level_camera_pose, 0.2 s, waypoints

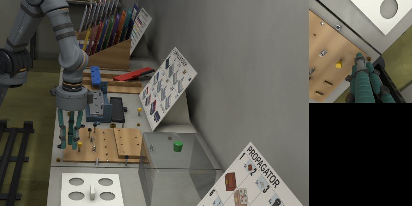R -210 686 1345, 0 100 0, 5 0 -100, 26. Base. Camera 742, 4 35 93, 99 -12 0
R448672586500600500505500400026 B500500500

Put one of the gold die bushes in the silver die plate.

R442674584500600500489500401026
